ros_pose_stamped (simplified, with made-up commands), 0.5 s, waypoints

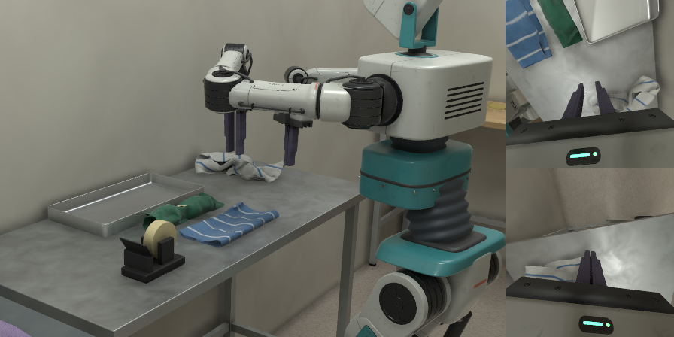R 542 -106 860, 1 3 -100, -99 13 0, 2. L 521 149 945, 0 -4 -100, 100 -1 0, 28. Base. Camera -838 1486 1446, 67 -69 -28, -71 -70 3
right_pose: {position: {x: 0.5417, y: -0.1055, z: 0.8597}, orientation: {x: -0.658, y: 0.753, z: 0.010, w: 0.013}}
right_gripper: {position: 0.0019}
left_pose: {position: {x: 0.5212, y: 0.1490, z: 0.9455}, orientation: {x: 0.710, y: 0.703, z: -0.013, w: 0.014}}
left_gripper: {position: 0.0281}
base: {forward: 0.0000, left: 0.0000, turn_left: 0.000}

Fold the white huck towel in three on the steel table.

right_pose: {position: {x: 0.5357, y: -0.1441, z: 0.8619}, orientation: {x: -0.649, y: 0.761, z: 0.011, w: 0.012}}
right_gripper: {position: 0.0028}
left_pose: {position: {x: 0.5213, y: 0.1494, z: 0.9452}, orientation: {x: 0.710, y: 0.704, z: -0.009, w: 0.016}}
base: {forward: -0.0001, left: 0.0000, turn_left: 0.000}
